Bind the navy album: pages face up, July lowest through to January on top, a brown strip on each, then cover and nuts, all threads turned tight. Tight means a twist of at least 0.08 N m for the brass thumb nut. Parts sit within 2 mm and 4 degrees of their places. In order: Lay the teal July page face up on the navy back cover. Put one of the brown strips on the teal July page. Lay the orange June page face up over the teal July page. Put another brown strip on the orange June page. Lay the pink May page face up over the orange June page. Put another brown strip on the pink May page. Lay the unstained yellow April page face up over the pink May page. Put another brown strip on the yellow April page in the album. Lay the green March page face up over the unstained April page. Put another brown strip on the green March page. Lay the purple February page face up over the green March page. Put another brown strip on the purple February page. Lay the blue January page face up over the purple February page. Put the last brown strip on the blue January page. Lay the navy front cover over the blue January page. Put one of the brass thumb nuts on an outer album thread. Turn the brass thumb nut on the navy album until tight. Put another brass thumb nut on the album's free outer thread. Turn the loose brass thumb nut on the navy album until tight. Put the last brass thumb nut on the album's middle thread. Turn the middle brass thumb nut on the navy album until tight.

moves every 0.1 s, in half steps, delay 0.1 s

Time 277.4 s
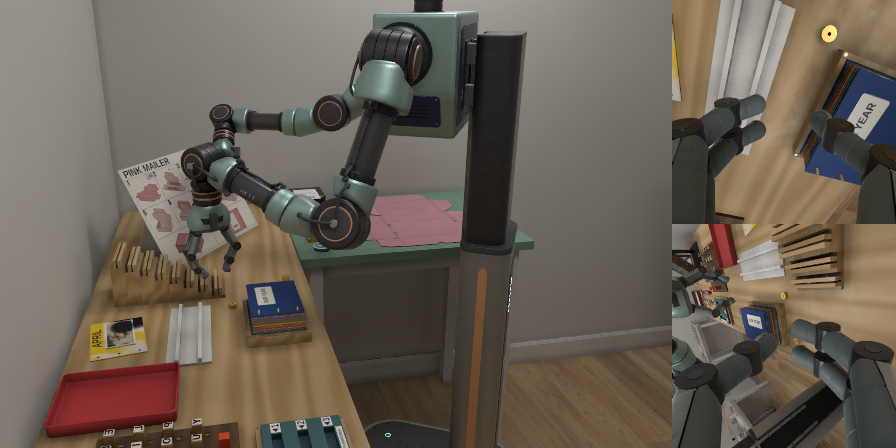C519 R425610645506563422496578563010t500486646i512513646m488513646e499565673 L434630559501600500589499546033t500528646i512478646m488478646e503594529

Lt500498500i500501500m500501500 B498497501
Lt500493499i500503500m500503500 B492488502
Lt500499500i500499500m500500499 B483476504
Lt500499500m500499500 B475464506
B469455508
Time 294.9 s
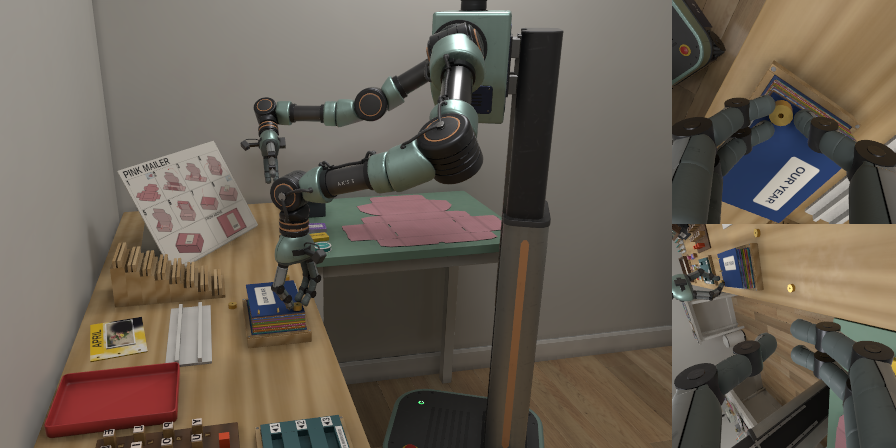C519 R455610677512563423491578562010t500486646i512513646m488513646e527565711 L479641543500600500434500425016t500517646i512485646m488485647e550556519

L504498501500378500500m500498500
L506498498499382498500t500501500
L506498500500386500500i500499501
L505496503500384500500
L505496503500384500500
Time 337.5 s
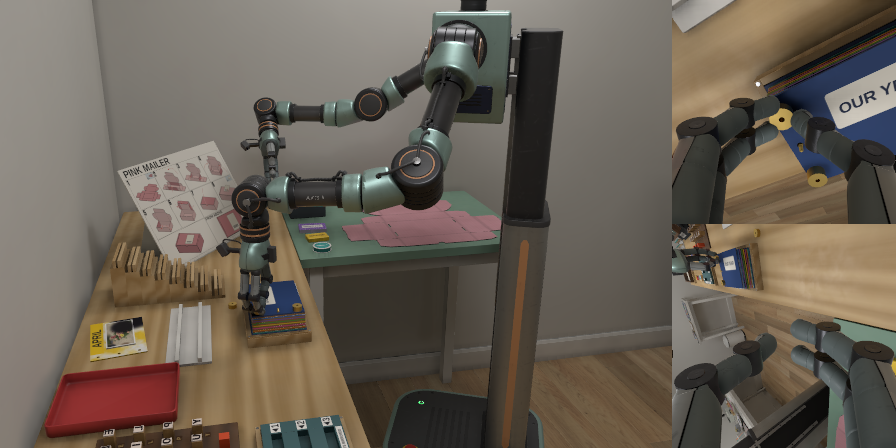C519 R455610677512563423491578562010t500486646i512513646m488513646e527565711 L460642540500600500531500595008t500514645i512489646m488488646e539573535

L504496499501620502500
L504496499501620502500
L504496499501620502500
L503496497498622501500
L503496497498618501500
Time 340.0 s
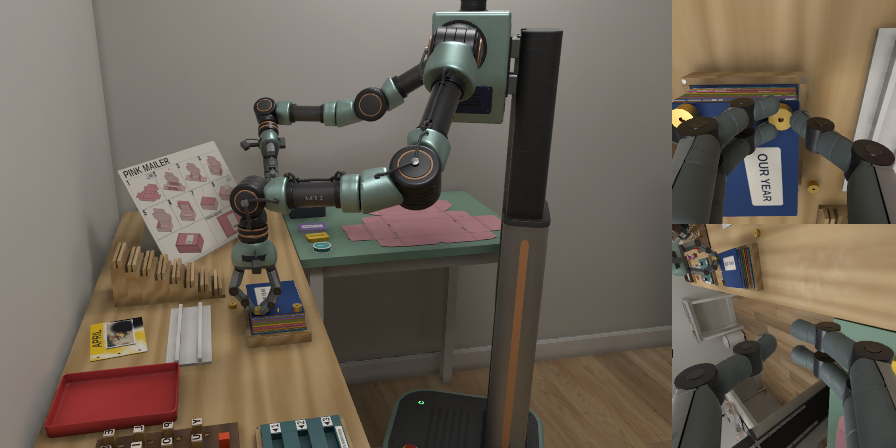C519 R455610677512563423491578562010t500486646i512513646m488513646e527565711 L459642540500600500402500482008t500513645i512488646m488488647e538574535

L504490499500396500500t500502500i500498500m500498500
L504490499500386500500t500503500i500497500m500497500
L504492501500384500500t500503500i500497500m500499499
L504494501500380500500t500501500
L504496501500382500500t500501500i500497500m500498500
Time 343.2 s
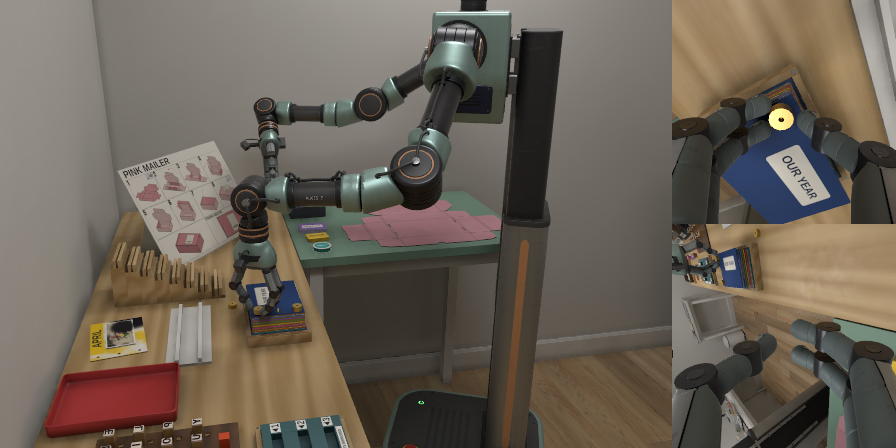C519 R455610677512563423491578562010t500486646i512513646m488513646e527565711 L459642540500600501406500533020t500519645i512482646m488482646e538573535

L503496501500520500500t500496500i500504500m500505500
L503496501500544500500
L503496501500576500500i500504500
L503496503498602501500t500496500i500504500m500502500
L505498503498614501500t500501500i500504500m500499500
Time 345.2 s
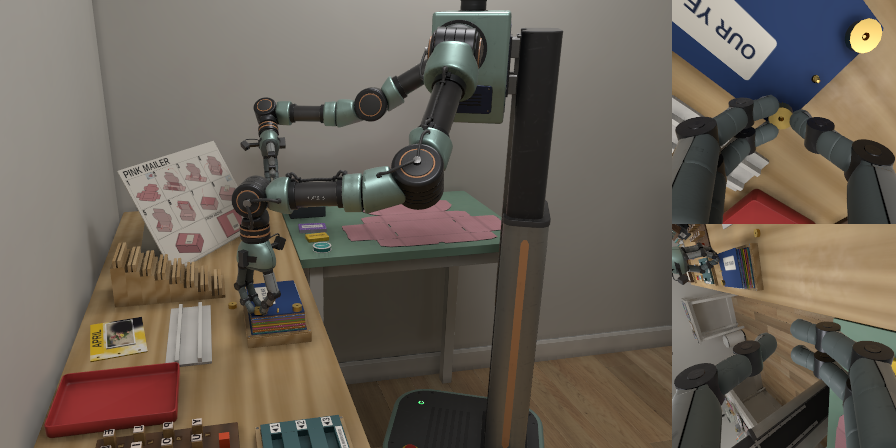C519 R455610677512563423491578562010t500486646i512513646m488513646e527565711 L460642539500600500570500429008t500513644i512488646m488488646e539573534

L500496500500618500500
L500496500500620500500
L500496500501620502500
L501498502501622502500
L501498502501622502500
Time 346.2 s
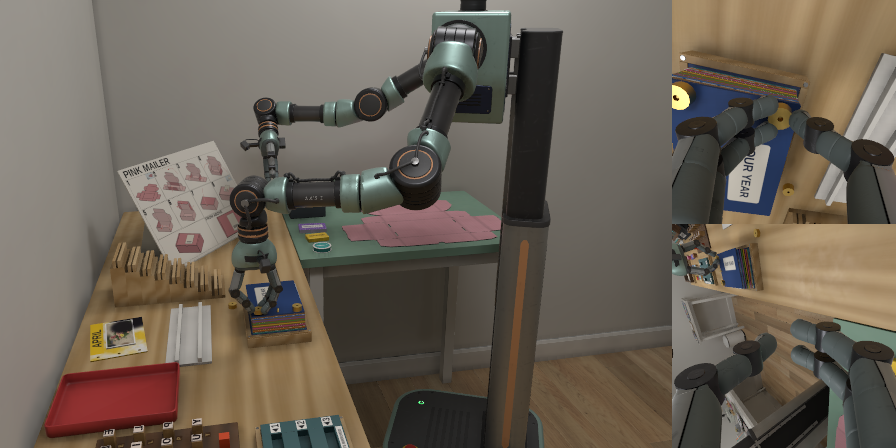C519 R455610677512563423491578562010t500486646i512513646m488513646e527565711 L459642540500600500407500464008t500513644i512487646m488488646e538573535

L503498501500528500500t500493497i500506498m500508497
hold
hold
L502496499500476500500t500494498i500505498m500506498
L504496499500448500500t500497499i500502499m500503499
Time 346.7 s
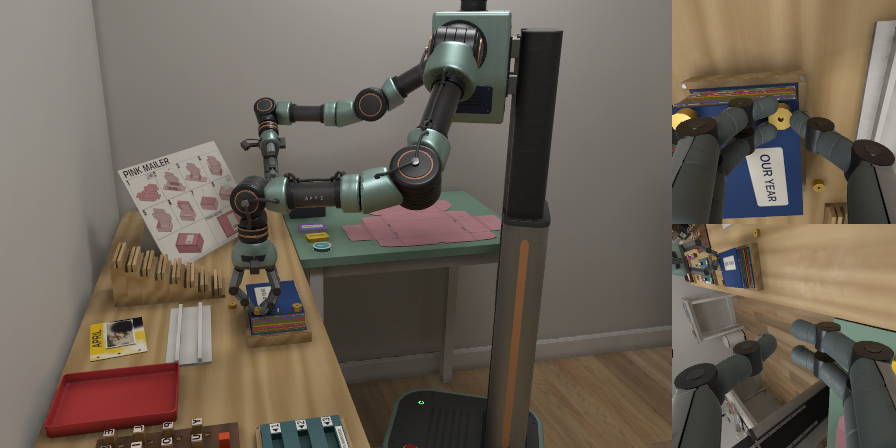C519 R455610677512563423491578562010t500486646i512513646m488513646e527565711 L459642540500600500400500491009t500513644i512488646m488488646e538574535

L504492499500418500500t500501500i500499500m500499500
L504490499500398500500t500502500i500498500m500498500
L504490499500388500500t500503500i500497500m500497500
L504490499499384498500i500497500
L504494501499382498500t500501500
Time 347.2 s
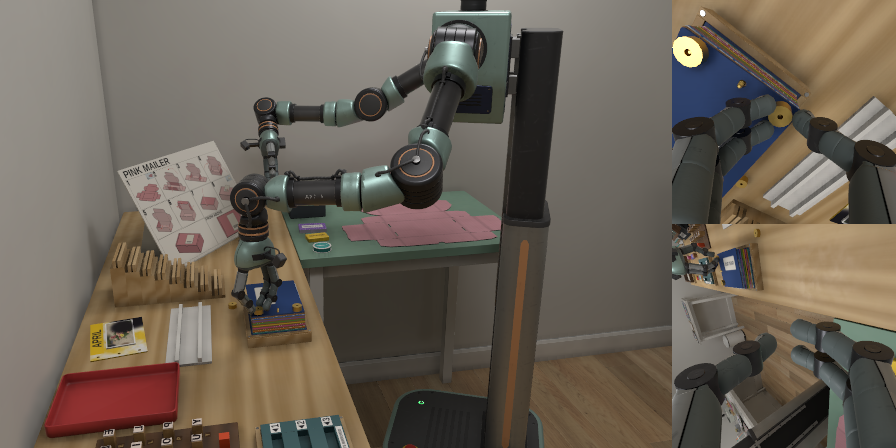C519 R455610677512563423491578562010t500486646i512513646m488513646e527565711 L459641539500600500431500427013t500515645i512486646m488484647e538573534

L504496501500380500500t500501500i500498500m500498500
L504498501500380500500t500502500
L506496500500384500500i500499500
L505496503500384500500i500499500
L505498503500384500500
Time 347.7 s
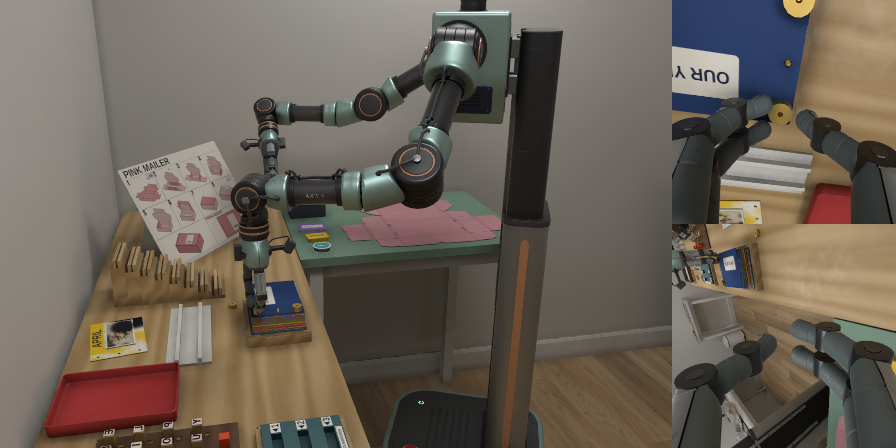C519 R455610677512563423491578562010t500486646i512513646m488513646e527565711 L460641539500600500530500404018t500518645i512483646m488482647e539572533

L503498503500384500500
L505498503500382500500
L503496503500384500500
L503496503500378500500
L503496503500378500500
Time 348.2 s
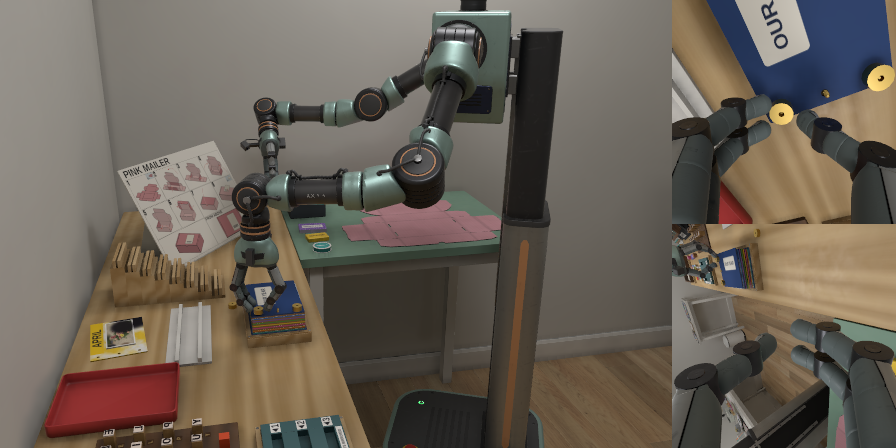C519 R455610677512563423491578562010t500486646i512513646m488513646e527565711 L460641539500600500599500487019t500519645i512482646m488482647e539572533

L503498503500378500500
L501498504500380500500
L501496504500380500500
L501496504500376500500
L501498502500376500500
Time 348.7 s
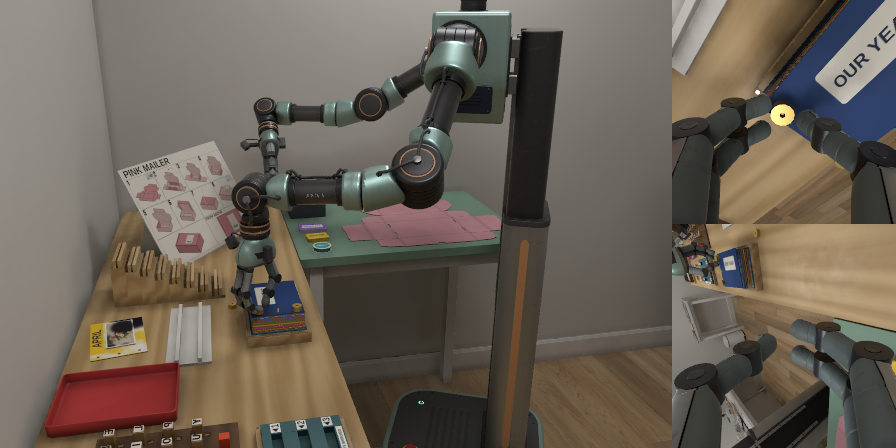C519 R455610677512563423491578562010t500486646i512513646m488513646e527565711 L460641540500600500566500575019t500519645i512482646m488482647e539572534

L501498502500376500500
L501498502500380500500
L501496502500378500500
L500496500500378500500
L502500499500376500500
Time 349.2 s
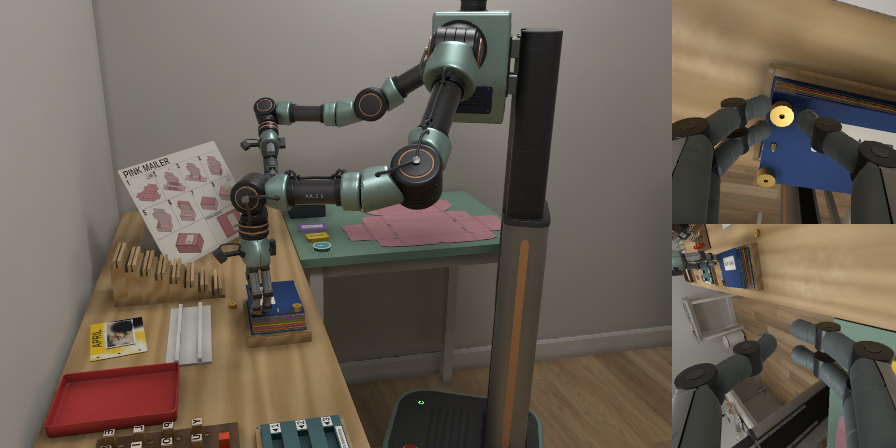C519 R455610677512563423491578562010t500486646i512513646m488513646e527565711 L459641540500600500465500593019t500519645i512482646m488482647e539573534

L502506499500378500500
L502508499500404500500
L501502502500450500500
L503498501
hold
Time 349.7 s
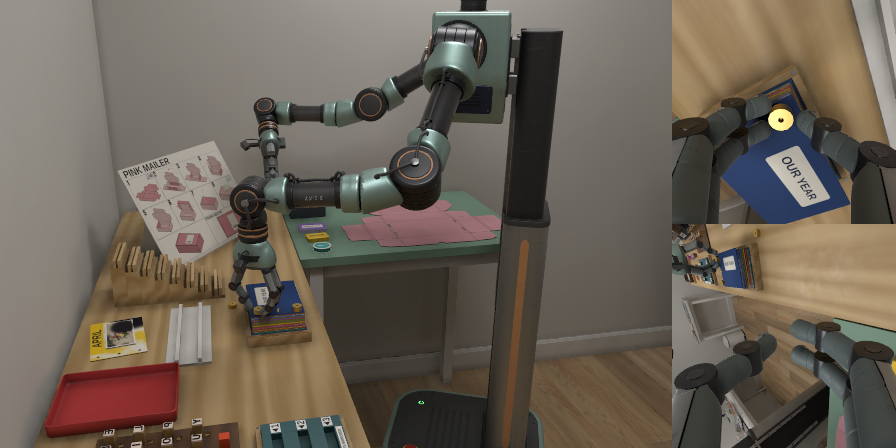C519 R455610677512563423491578562010t500486646i512513646m488513646e527565711 L459642540500600500405500533019t500519645i512482646m488482647e538574535

hold
L503496501500520500500t500496501i500505500m500506500
L503496501500544500500
L503496503500576500500t500496500
L505498503501602502500t500495500i500505500m500501500
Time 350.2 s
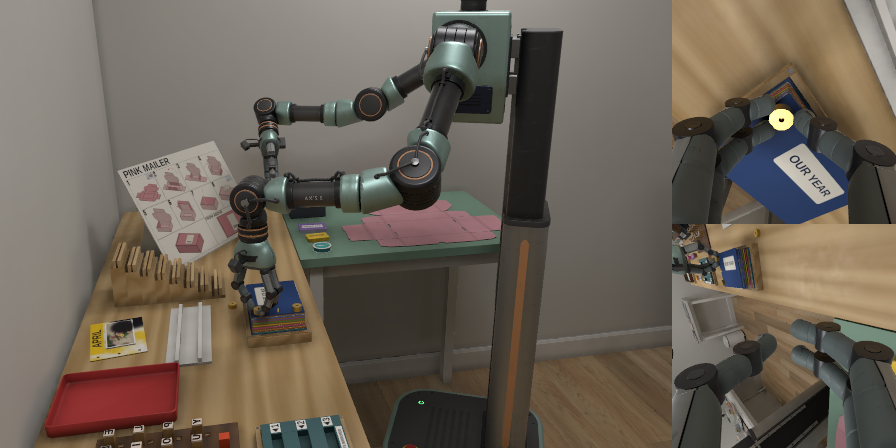C519 R455610677512563423491578562010t500486646i512513646m488513646e527565711 L459642540501600500414500551013t500516646i512486647m488486647e538574535

L505498503501616502500t500499499i500502500
L504498501501622502500t500495498i500504499m500505498
L504498501500622500500t500491496i500506497m500508497
L504498501500622500500t500487495i500509496m500511496
L504498501500618500500t500486494i500510496m500511496
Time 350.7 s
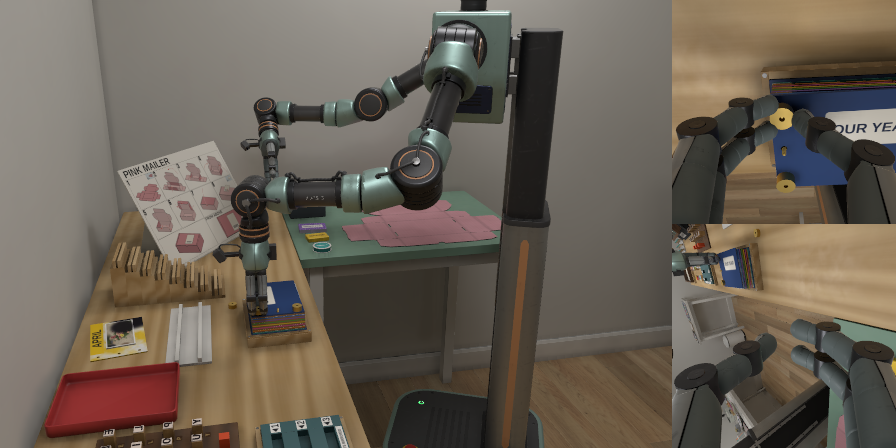C519 R455610677512563423491578562010t500486646i512513646m488513646e527565711 L460642540500600500500500600010t500515645i512488646m488488647e539573535

L506496500501620502500t500488495i500508497m500509497
L506496498501618502500t500486494i500509496m500510496
L504498499501622502500
L504498499498622501500
L504496499498620501500
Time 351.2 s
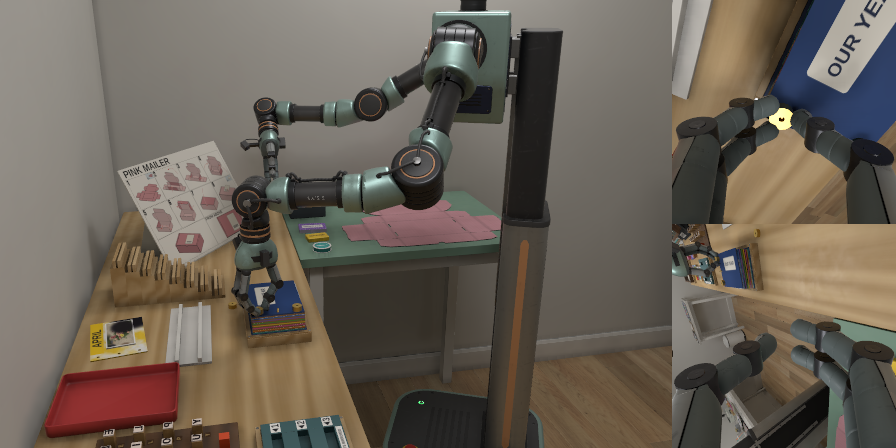C519 R455610677512563423491578562010t500486646i512513646m488513646e527565711 L460642540500600501582499557008t500514645i512488646m488489646e539573534

L504496499500622500500t500488495i500508497m500508497
L503496497500622500500t500487494i500509496m500510496
L501496497501620502500
L501496497501620502500i500510496
L501496497500620500500
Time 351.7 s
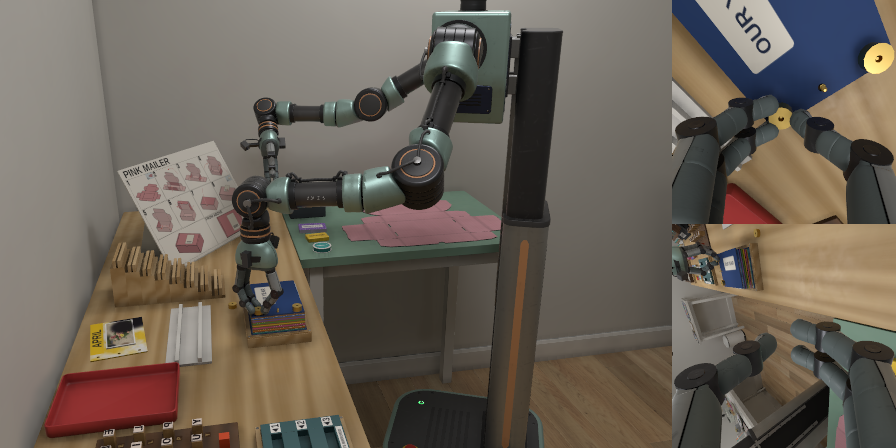C519 R455610677512563423491578562010t500486646i512513646m488513646e527565711 L460642539500600500590500456008t500513645i512488646m488489647e539573534

L499496498500620500500
L500498500500618500500
L500496500501620502500
L500496500499622503500
L500496500499620503500
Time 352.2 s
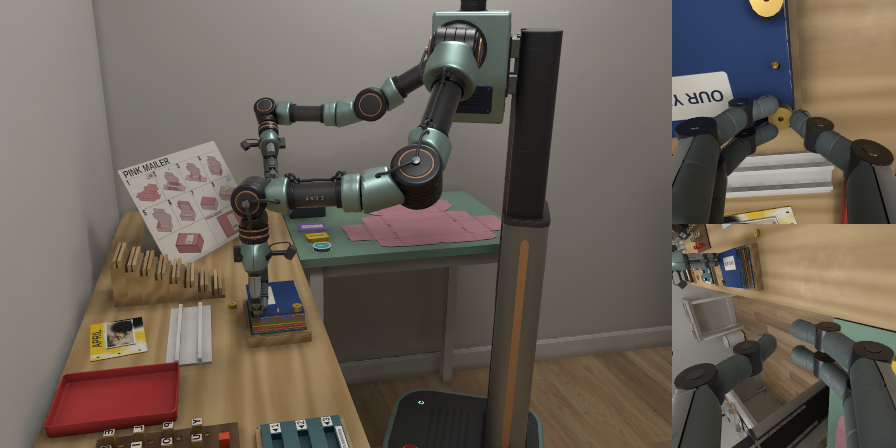C519 R455610677512563423491578562010t500486646i512513646m488513646e527565711 L459642539500600501495501400008t500513645i512487646m488488647e539573534

L501496502498622501500
L501498502500620500500
L501498502500618500500
L503496501500612500500t500491497i500508497m500508497
L503496501500594500500
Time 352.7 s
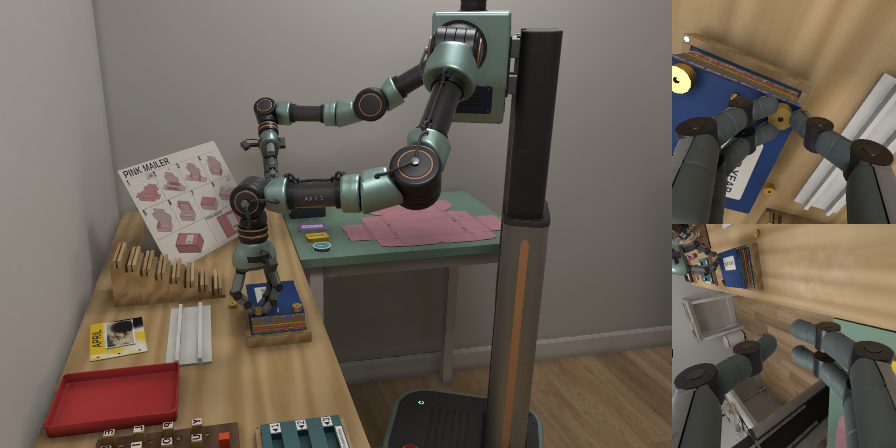C519 R455610677512563423491578562010t500486646i512513646m488513646e527565711 L459642539500600500410500457008t500513645i512487646m488488647e538573535

L503496501500560500500t500489495i500509496m500510496
L503496501501526502500t500487495i500510496
hold
Lt500491496i500507497m500508497
L502498499498498501500t500493497i500506498m500506498
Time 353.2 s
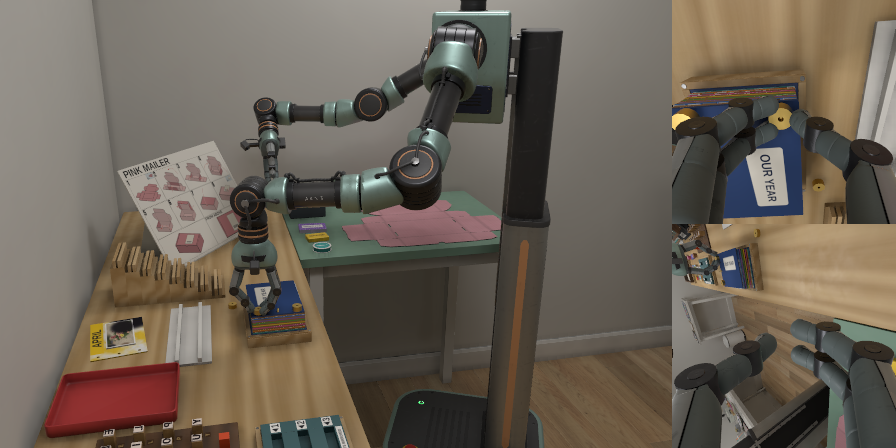C519 R455610677512563423491578562010t500486646i512513646m488513646e527565711 L459642540500600501400500492008t500513645i512488646m488488647e538573535

L504498499498480501500t500497499i500503499m500503499
L504496499500456500500t500501500i500499500m500499500
L504494499500426500500t500502500i500498500m500498500
L504492499499402498500t500503500i500496500m500497500
L504490499500390500500t500503500i500496500m500497500
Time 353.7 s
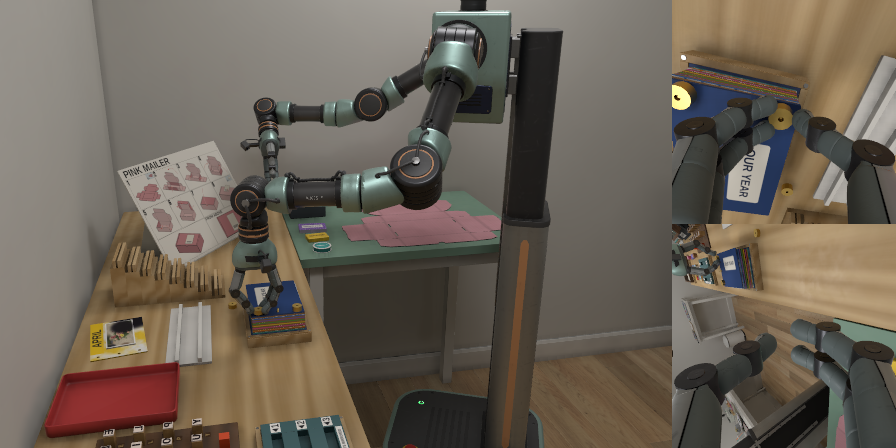C519 R455610677512563423491578562010t500486646i512513646m488513646e527565711 L459642539500600500411500455013t500515646i512486646m488485647e538573535

L504490499500384500500m500498499
L504494501500384500500i500499500
L505496503500378500500m500499500
L504496501500380500500t500501500i500499500m500499500
L504496501500380500500
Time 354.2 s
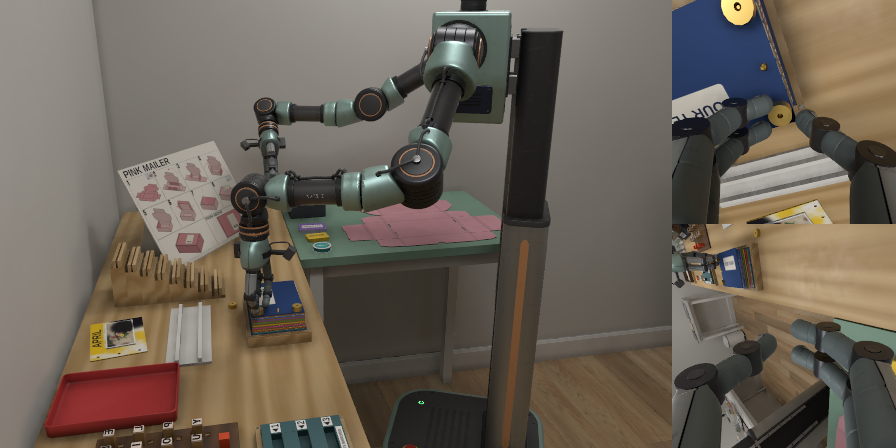C519 R455610677512563423491578562010t500486646i512513646m488513646e527565711 L460641539500600500494500400018t500518646i512483646m488482647e539572534

L504498501500384500500
L505498503500384500500
L505498503500386500500
L505496503500384500500
L503496503500382500500
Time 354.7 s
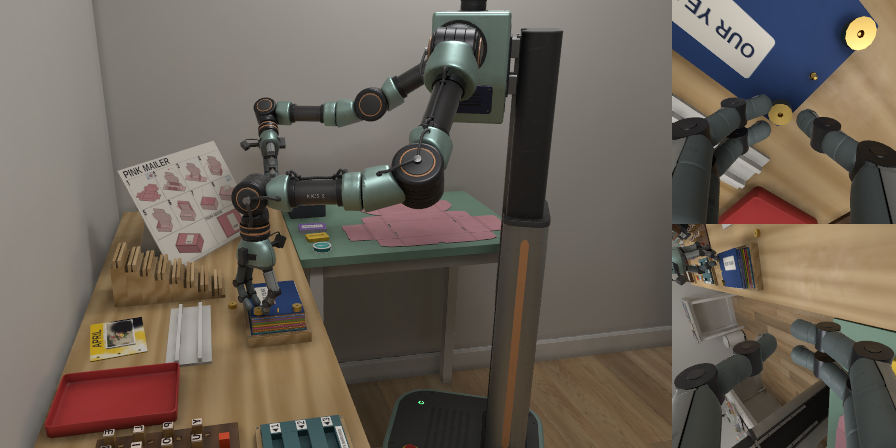C519 R455610677512563423491578562010t500486646i512513646m488513646e527565711 L460641539500600500582500443020t500519646i512482646m488482647e539572533

L503496503500378500500
L503498503500380500500
L503498503500378500500
L501496504500376500500
L501496504500380500500
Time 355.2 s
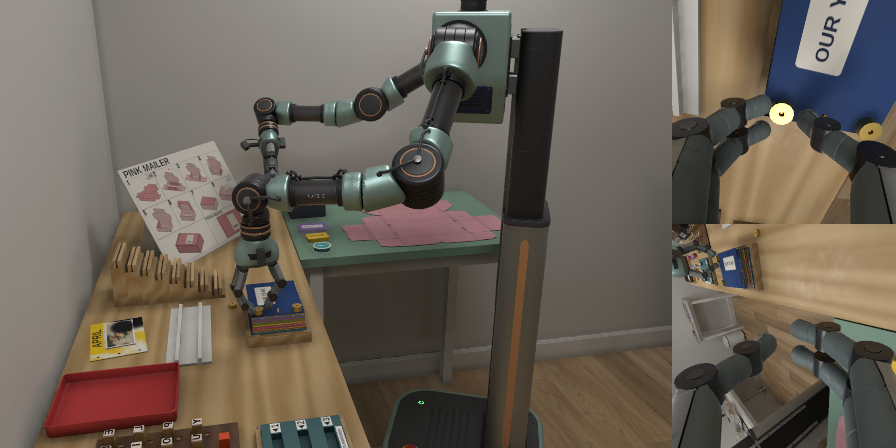C519 R455610677512563423491578562010t500486646i512513646m488513646e527565711 L460641540500600500588500547020t500519646i512482646m488482647e539572534

L501498504500380500500
L501498504500376500500
L501496502500378500500
L501496502500378500500
L500498500500378500500
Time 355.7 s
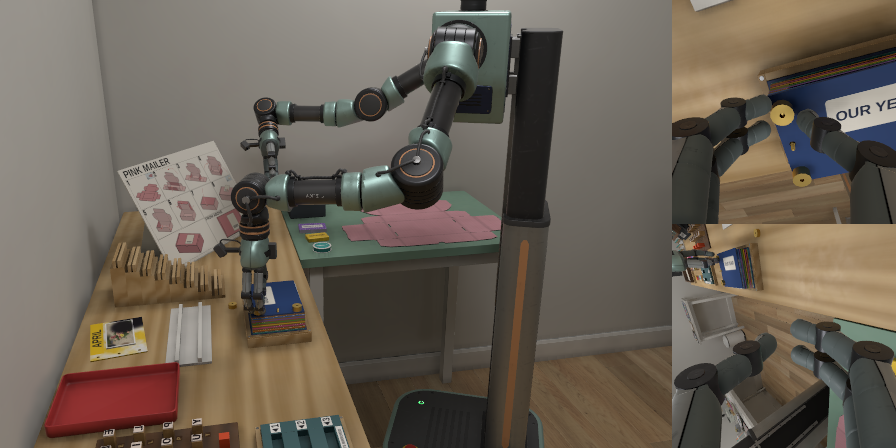C519 R455610677512563423491578562010t500486646i512513646m488513646e527565711 L460641540500600500500500600020t500519646i512482646m488482647e539573534

L500498500500380500500
L500500500500378500500
L502504499500376500500
L503506501500396500500
L503504501500442500500
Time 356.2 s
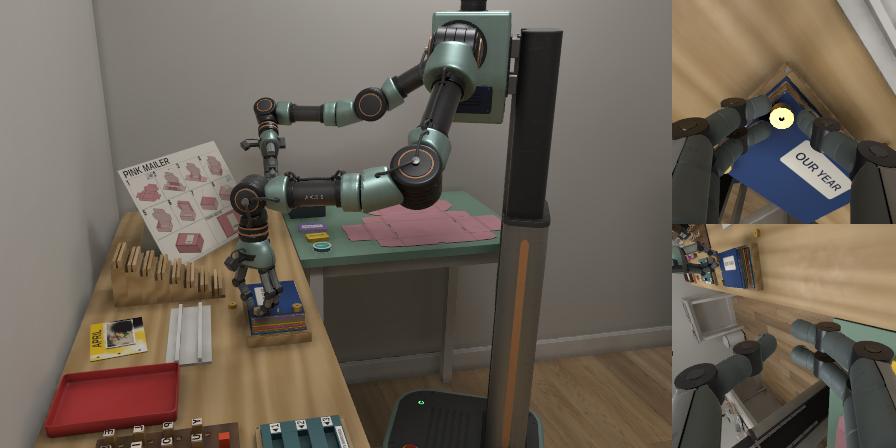C519 R455610677512563423491578562010t500486646i512513646m488513646e527565711 L459642540500600500412500548020t500519646i512482646m488482647e538573535

L503500501500480500500
hold
hold
L503496501498520501500t500495500i500504500m500505500
L503496501498544501500
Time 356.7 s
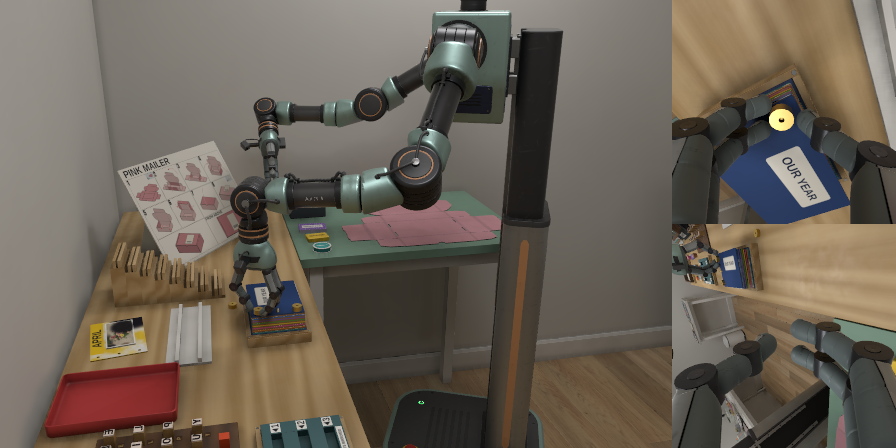C519 R455610677512563423491578562010t500486646i512513646m488513646e527565711 L459643540500600500406500533019t500519646i512482646m488482647e538574535

L503496503500576500500t500495500i500504500m500505500
L503496503500604500500i500504500m500505500
L505496503500616500500t500500499i500504501m500500499
L504498501500620500500t500497499i500501500m500502499
L504498501500620500500t500489495i500506497m500508496
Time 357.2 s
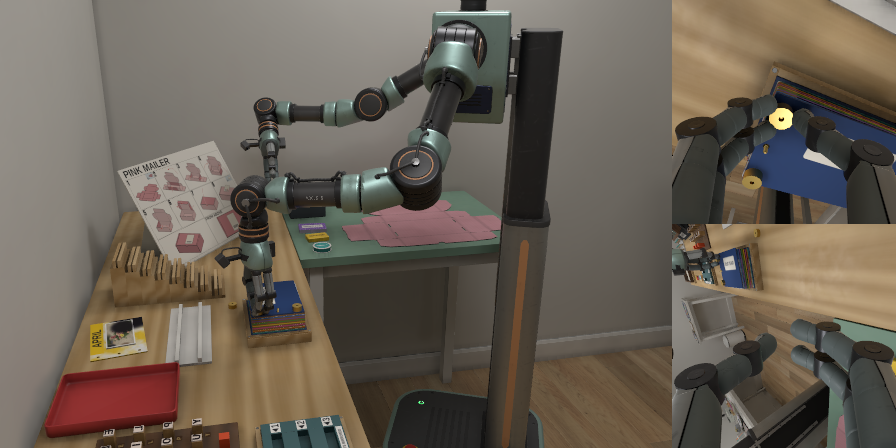C519 R455610677512563423491578562010t500486646i512513646m488513646e527565711 L459642540500600500459500591012t500516646i512487647m488486647e538574535

L504498501500620500500t500481492i500512494m500514495
L504496501500620500500t500477489i500515493m500517493
L506496498500620500500
L506496498501620502500t500479490
L503496497501620502500t500480490
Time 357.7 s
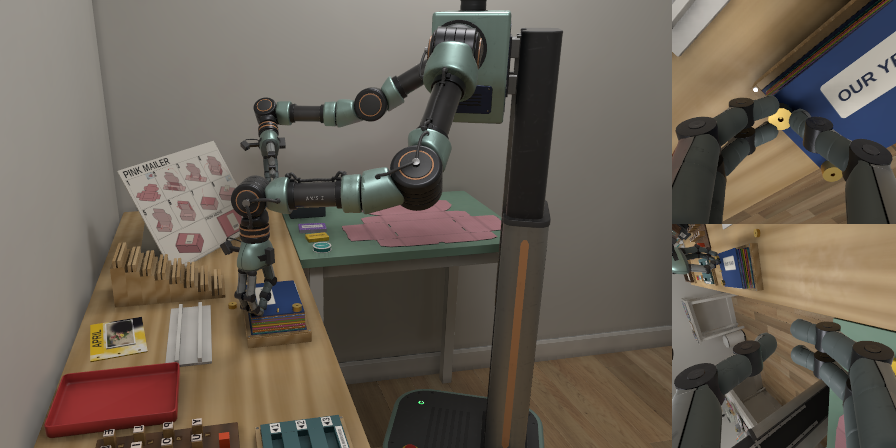C519 R455610677512563423491578562010t500486646i512513646m488513646e527565711 L460643540501600500551500586008t500513645i512488646m488488646e539574535

L503496497500620500500
L503496497500620500500m500515494
L501496497500604500500
L501496497501576502500
L502496499501554502500
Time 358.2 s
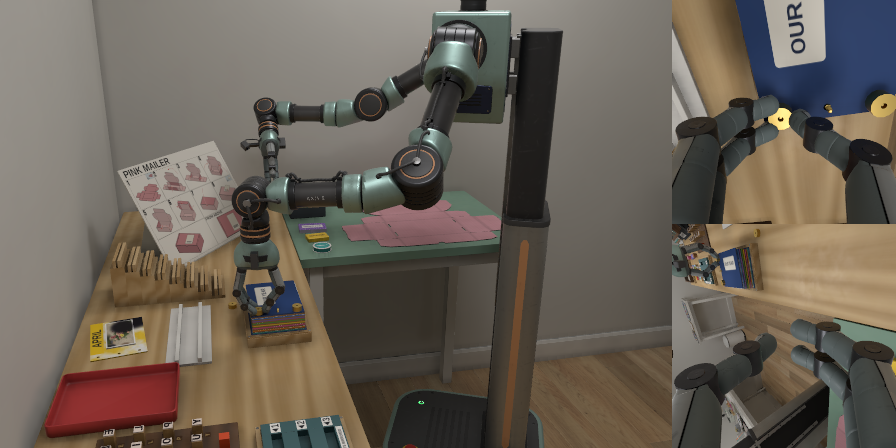C519 R455610677512563423491578562010t500486646i512513646m488513646e527565711 L460643540501600500600499494007t500513645i512488646m488488646e539573535

L502496499500544500500
L502496499500542500500
L502496499500542500500t500482491i500513494m500514494
L502496499498542501500t500480490i500515493m500515493
L502496499498540501500
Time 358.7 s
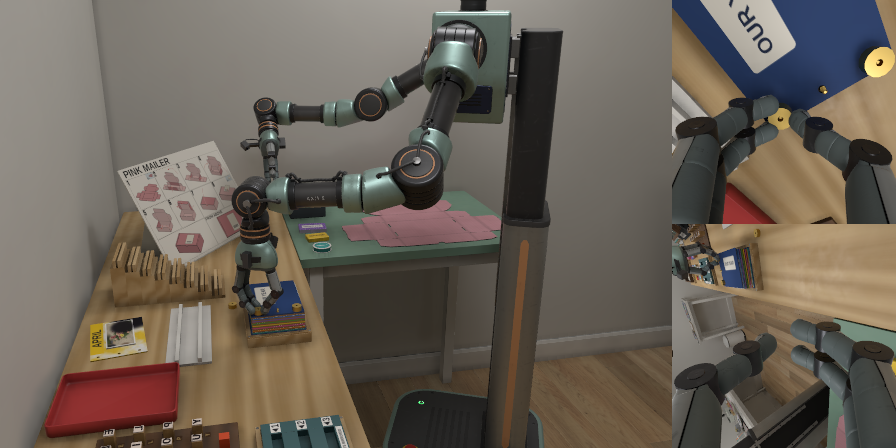C519 R455610677512563423491578562010t500486646i512513646m488513646e527565711 L460643539501600500590499455007t500512645i512488646m488488646e539573534

L502496499501540502500
L502496499501540502500t500482491i500514494m500514494
L502496499500540500500t500481491
L502496499500540500500t500480490i500515493m500515493
L502496499500542500500
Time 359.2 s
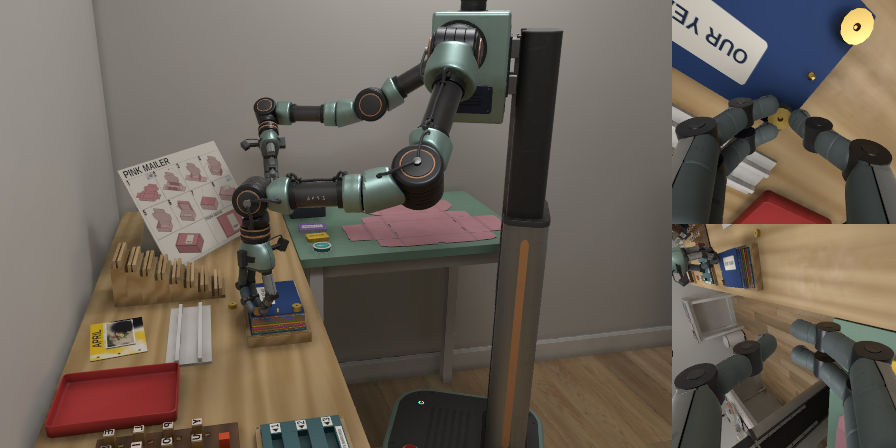C519 R455610677512563423491578562010t500486646i512513646m488513646e527565711 L460643539500600500570500429007t500512645i512488646m488488646e539573534

L502496499500542500500
L502496499500540500500
L503496501500540500500
L503496501500542500500
L501496502500542500500t500483491i500514493m500514494
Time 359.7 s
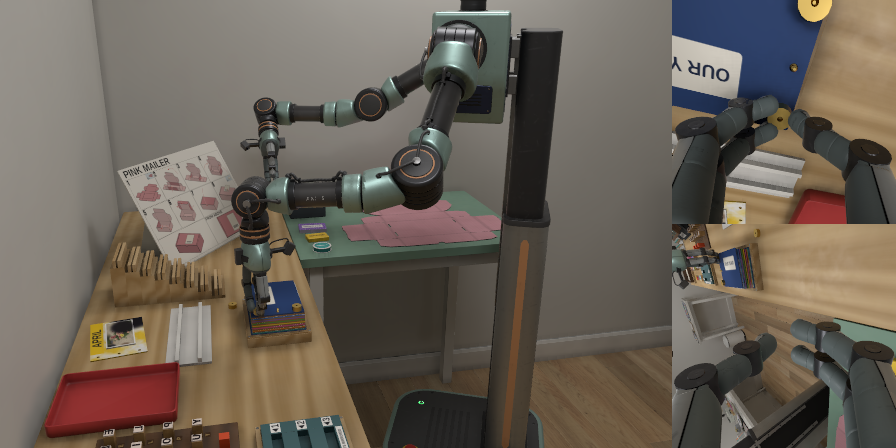C519 R455610677512563423491578562010t500486646i512513646m488513646e527565711 L460643539500600500536500407007t500512645i512488646m488488646e539573534

L503496501500540500500t500487494i500511495m500511496
L503496501500540500500
L503496501500542500500
L503496501500540500500
L503496501500540500500
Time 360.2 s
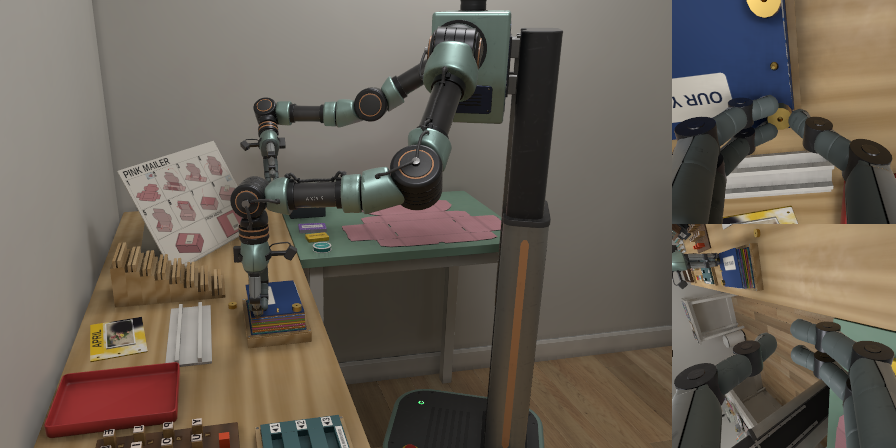C519 R455610677512563423491578562010t500486646i512513646m488513646e527565711 L459643539500600500500500400008t500512645i512487646m488488646e539573535

L503496501500540500500
L503496501500542500500
L503496501500542500500
L503496501500540500500
L503496501500542500500
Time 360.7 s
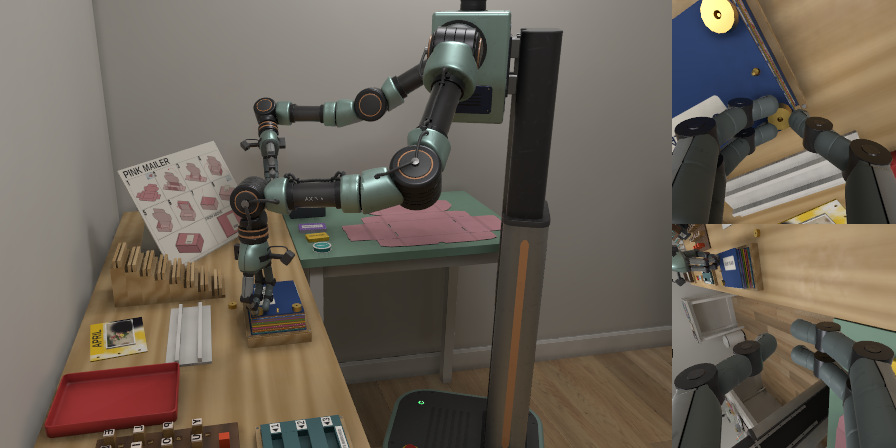C519 R455610677512563423491578562010t500486646i512513646m488513646e527565711 L459643539501600500464500407008t500512645i512487646m488488646e538573535

L503496501500542500500
L503496501501542502500
L503496501501540502500
L503496501500542500500t500485493i500513495m500513495
L503496501500536500500t500483492i500515494m500514494
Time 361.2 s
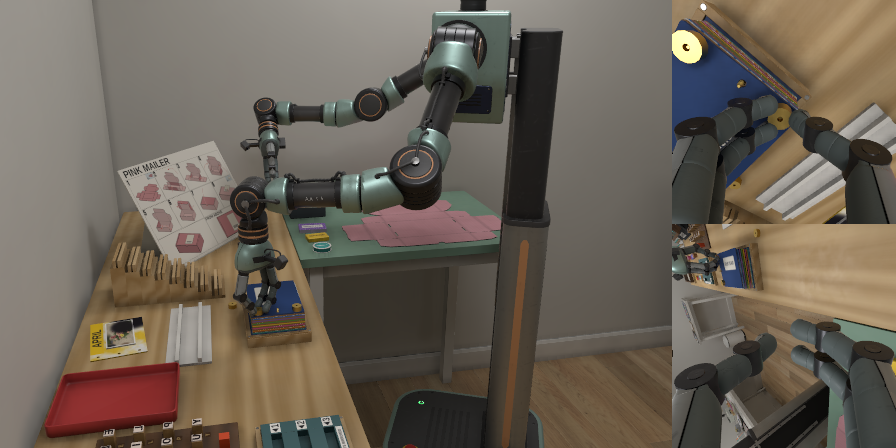C519 R455610677512563423491578562010t500486646i512513646m488513646e527565711 L459643539500600500433500426008t500513645i512487646m488488646e538573535

L503496501500526500500t500481491i500516493m500516493
L503496501500498500500
hold
hold
hold
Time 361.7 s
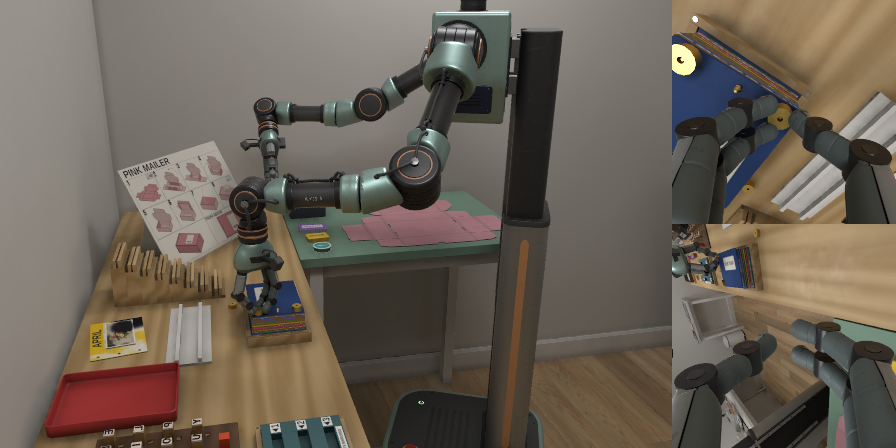C519 R455610677512563423491578562010t500486646i512513646m488513646e527565711 L459643539500600500426501432007t500512645i512487646m488488646e538574535

hold
L503496501500512500500
L503496501500522500500
L503496501500518500500
hold
hold
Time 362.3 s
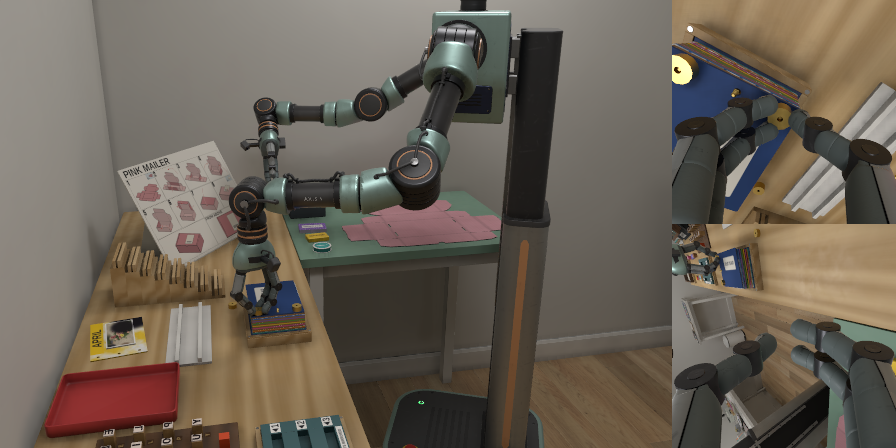C519 R455610677512563423491578562010t500486646i512513646m488513646e527565711 L459643539501600500420501440008t500512645i512487646m488488646e538574535

Lt500486493i500513494m500512495
Lt500495498i500504498m500504498
Lt500501500i500499500m500499500
Lt500502500i500498500m500498500
Lt500503500i500497500m500497500
L504498501m500497500
Lt500502500i500498500
Li500499500m500498500
Li500501500
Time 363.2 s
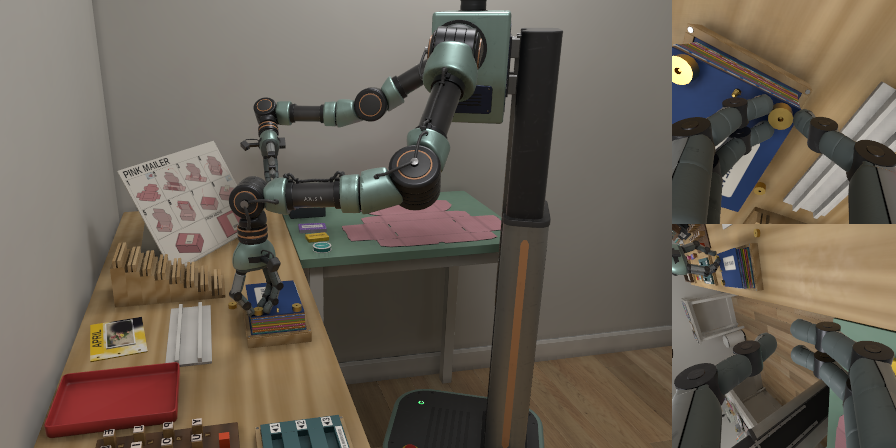C519 R455610677512563423491578562010t500486646i512513646m488513646e527565711 L459643539501600500420501441016t500516645i512483646m488484647e538574535

Li500501500
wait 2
L503472501t500505500i500495500m500495500
L501448504500496500500t500506500
L496432514500474500500
L492436528500446500500
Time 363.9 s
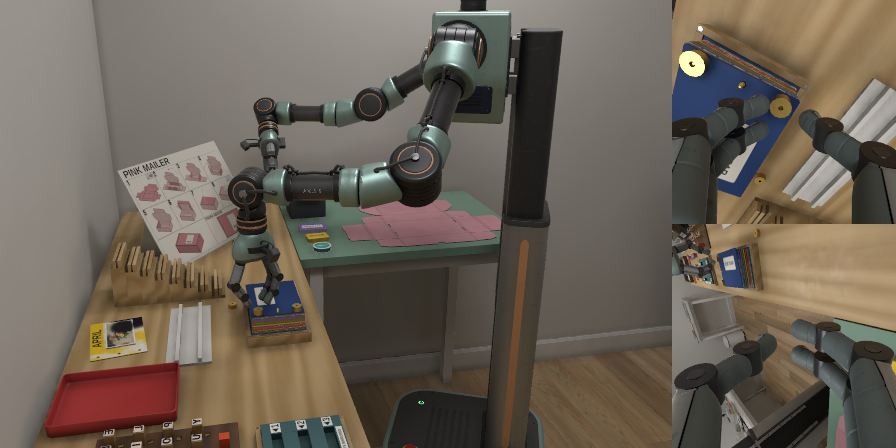C519 R455610677512563423491578562010t500486646i512513646m488513646e527565711 L459636540501600500421501439025t500522645i512480646m488479647e538571533

L484460543500418500500
L480492550500402500500i500499500
L477510555500394500500
L478514557500390500500
L479514555500390500500
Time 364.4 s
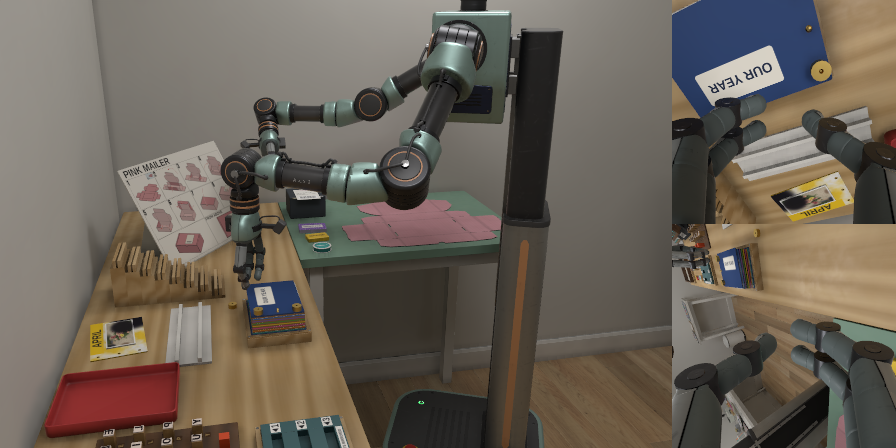C519 R455610677512563423491578562010t500486646i512513646m488513646e527565711 L453631551500600500489500401028t500523645i512478646m488478647e533575539

L480514557500390500500
L478514557500390500500
L478512557500390500500
L477512555500390500500
L477514555500390500500
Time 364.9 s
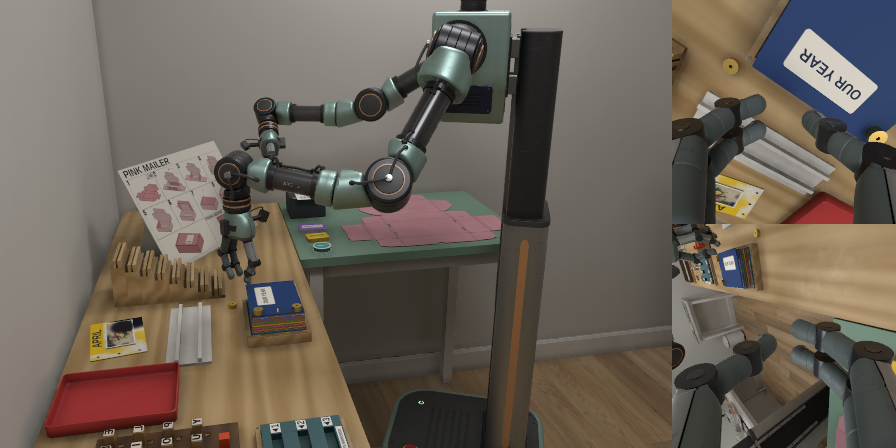C519 R455610677512563423491578562010t500486646i512513646m488513646e527565711 L448635564500600501570500429028t500523645i512478646m488478647e527583554

L477516555500390500500
L479518553500392500500
L482536550500400500500
L484554543500416500500
L492558528498448501500
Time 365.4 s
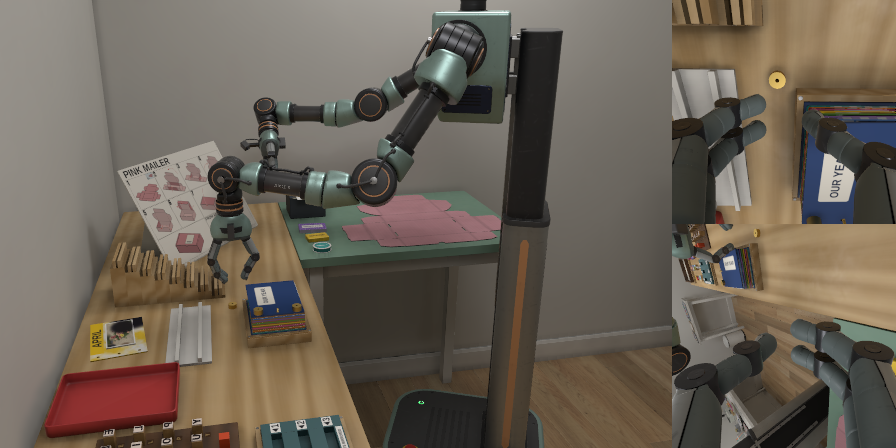C519 R455610677512563423491578562010t500486646i512513646m488513646e527565711 L441643579500600501597500522028t500523645i512478646m488478647e521585569

L498548513499476503500
L503526501
L504506499
hold
L503496501500500500500
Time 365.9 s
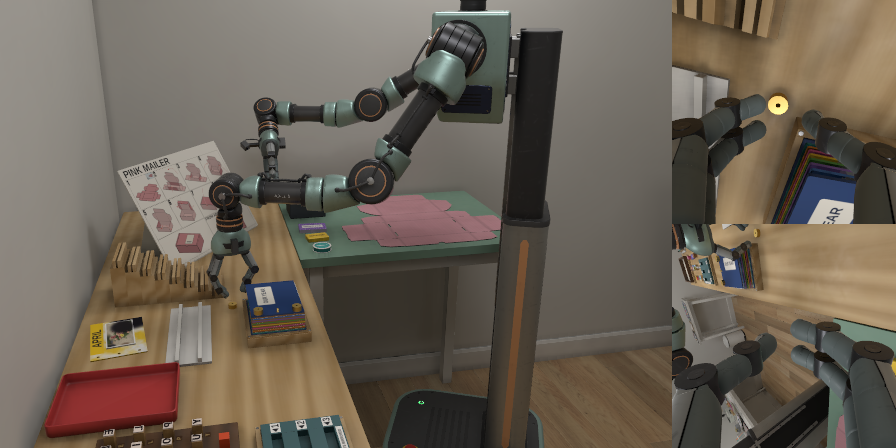C519 R455610677512563423491578562010t500486646i512513646m488513646e527565711 L440652581500600500592500539028t500523645i512478646m488478647e520586574

hold
L500500500
L499518498
L500534494
L501536496
L501530497500500500500
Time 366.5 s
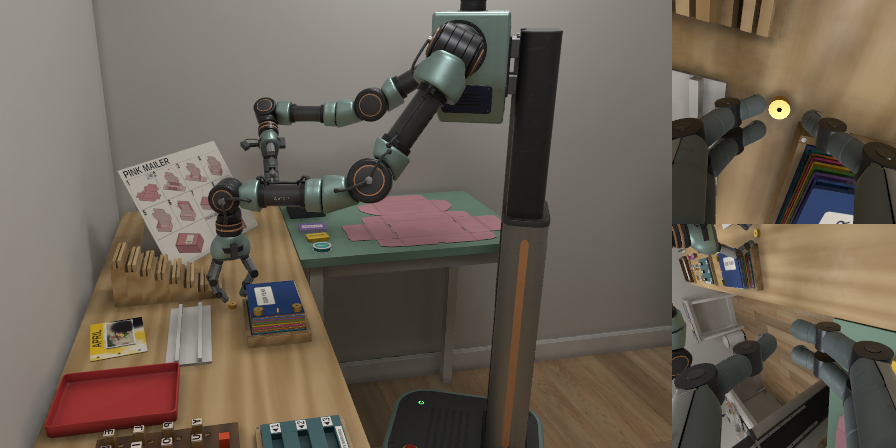C519 R455610677512563423491578562010t500486646i512513646m488513646e527565711 L440655580500600500592500539028t500523645i512478646m488478647e519586575

L503516501
hold
hold
Lt500495500i500504500m500505500
L503500501
